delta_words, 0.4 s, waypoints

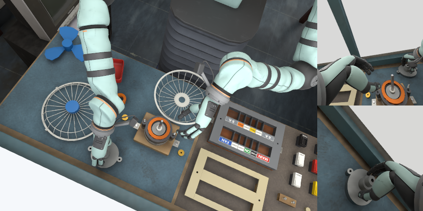R -96 721 114, 0 100 0, -33 1 -94, 45, tips 13 10 104, 20 68 106, 5 68 105. L 128 578 175, -56 83 -3, 4 7 100, 32, tips 13 -17 104, 20 -62 105, 5 -61 105. Base. Camera 756, 10 93 37, 99 -11 0

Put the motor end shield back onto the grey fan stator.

R down 2 tipaway 0t500500500i500500500m500500500 L right 82 up 4 near 35 tipaway 4 tipleft 10 open 1t500500500i500500500m500500500 B500500500
